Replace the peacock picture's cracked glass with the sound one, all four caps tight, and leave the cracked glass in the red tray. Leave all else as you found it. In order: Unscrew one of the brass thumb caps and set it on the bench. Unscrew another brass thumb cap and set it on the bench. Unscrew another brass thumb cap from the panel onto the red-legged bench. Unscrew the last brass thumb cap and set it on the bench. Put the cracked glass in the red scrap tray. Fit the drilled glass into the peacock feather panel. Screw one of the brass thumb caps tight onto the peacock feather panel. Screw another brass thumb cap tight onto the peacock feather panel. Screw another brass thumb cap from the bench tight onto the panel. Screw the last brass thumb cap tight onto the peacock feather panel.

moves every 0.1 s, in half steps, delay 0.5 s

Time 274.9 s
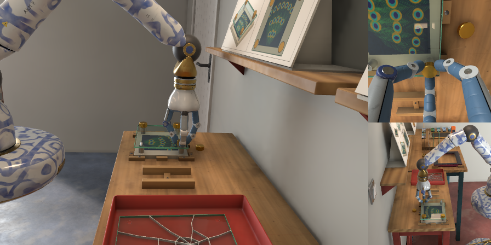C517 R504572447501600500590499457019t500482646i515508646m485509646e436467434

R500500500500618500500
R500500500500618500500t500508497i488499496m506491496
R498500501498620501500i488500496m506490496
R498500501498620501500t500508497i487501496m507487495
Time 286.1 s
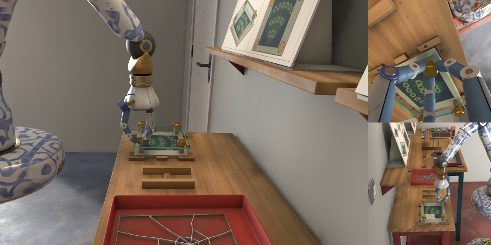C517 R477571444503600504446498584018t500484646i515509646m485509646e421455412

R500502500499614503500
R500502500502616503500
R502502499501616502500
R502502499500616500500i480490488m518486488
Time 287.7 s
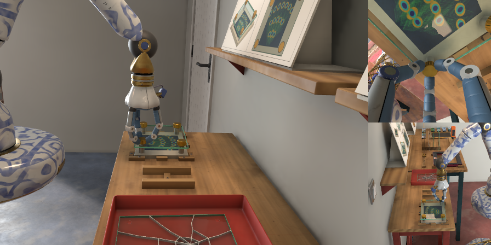C517 R476571445500600500538500407018t500483647i516508646m485508646e418454430

R501502497499616498500
R499502498500606500500e493506533
R499502498498570501500
hold
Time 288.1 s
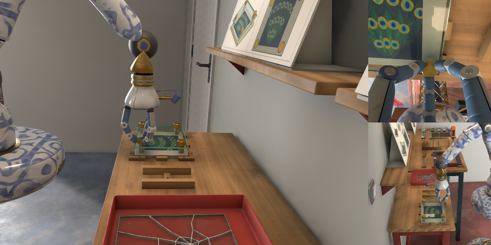C517 R476572445500600500456500410018t500483647i516508646m485508646e416455433

hold
hold
R499502498500500500500t500509496i491495495m510494495
Rt500499500i499500500m501500500e497504509
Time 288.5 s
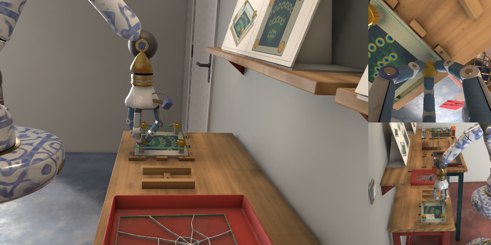C517 R476572444501600501405501470018t500483647i515509646m484507646e415455439

Ri501500500m499500500
R500500500500494500500t500499500i501501500m499501500
R502500499500472500500t500499500i502501500m499501500
R500500500500446500500t500498500i502502500m498501500
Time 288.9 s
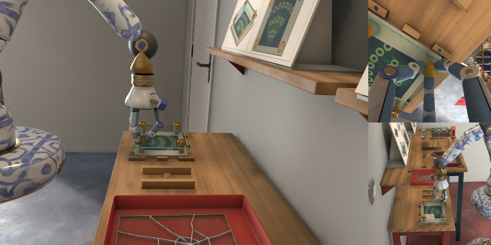C517 R476572445501600500402500481018t500483647i515509646m484508646e415456440

R500500500500416500500t500493499i506503500m495504499
R500500500500396500500t500493499i505503500m495504499
R500498500500386500500t500496500m497503500
R500498500500384500500t500499500
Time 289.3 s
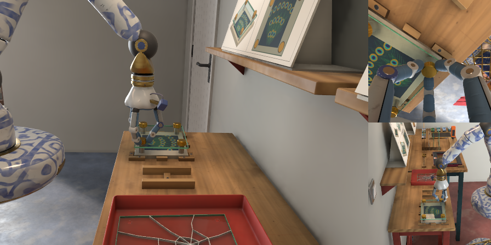C517 R476572444500600500403501477023t500481647i516509646m482509647e414456441

R500500500502384499500
R502500499502384499500
R500500500500382500500m501500500
R500500500500382500500
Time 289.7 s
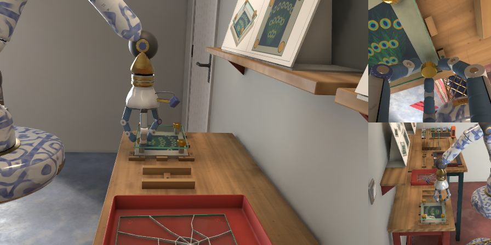C517 R476572444500600500436500423034t500474646i521512646m478512646e415456438

R500500500500384500500
R499498498500384500500
R499498498500384500500
R500500500501384502500
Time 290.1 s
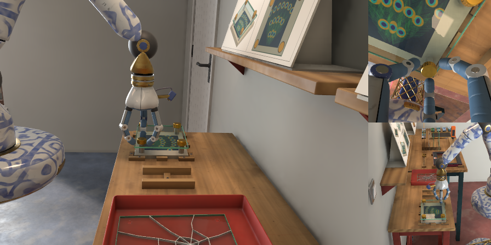C517 R477572444501600500515500401035t500474647i522513646m477513647e416455433

R500500500498386501500
R500500500500386500500
R500500500500384500500
R500500500500384500500
